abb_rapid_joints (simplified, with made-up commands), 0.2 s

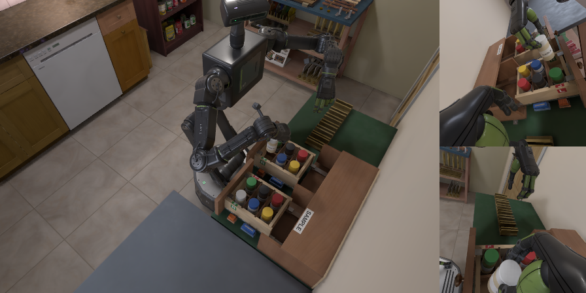R joints 39 49 -18 124 93 -93 2, 355 -166 236, -22 14 -97, 51 86 1, 35, tips 16 18 124, 24 68 125, 7 69 126, -10 42 56, -22 42 51. L joints 75 47 -58 117 88 -75 3, 419 93 264, 0 -1 -100, -43 90 -1, 49, tips 15 -15 124, 24 -79 125, 6 -79 125, -10 -40 66, -22 -39 59. Torso joints 455. Base. Camera 662 -938 1213, -38 48 -79, 79 61 -1
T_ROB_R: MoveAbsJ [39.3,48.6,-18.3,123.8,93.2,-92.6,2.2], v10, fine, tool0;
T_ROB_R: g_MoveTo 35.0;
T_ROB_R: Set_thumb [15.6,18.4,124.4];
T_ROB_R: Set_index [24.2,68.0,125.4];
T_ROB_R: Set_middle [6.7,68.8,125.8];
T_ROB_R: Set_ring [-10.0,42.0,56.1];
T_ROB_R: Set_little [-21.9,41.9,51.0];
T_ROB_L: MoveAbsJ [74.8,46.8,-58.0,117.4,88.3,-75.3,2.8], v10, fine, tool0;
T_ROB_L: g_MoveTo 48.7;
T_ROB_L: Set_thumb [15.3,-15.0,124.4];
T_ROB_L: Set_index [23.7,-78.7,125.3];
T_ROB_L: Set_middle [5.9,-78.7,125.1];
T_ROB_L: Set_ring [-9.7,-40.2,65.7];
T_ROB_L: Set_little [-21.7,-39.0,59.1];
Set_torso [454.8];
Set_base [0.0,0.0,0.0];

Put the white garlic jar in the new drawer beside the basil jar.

T_ROB_R: MoveAbsJ [36.7,48.9,-18.3,124.0,92.6,-91.3,0.3], v80, fine, tool0;
T_ROB_R: g_MoveTo 20.6;
T_ROB_R: Set_thumb [16.6,40.0,119.5];
T_ROB_R: Set_index [22.8,58.2,123.1];
T_ROB_R: Set_middle [6.3,57.3,122.0];
T_ROB_R: Set_ring [-10.1,42.2,56.0];
T_ROB_R: Set_little [-21.2,41.1,51.5];
T_ROB_L: Set_thumb [15.8,-14.9,124.5];
T_ROB_L: Set_index [23.7,-79.4,125.3];
T_ROB_L: Set_middle [6.0,-79.3,125.1];
T_ROB_L: Set_ring [-9.8,-40.2,65.6];
T_ROB_L: Set_little [-21.5,-39.0,59.1];
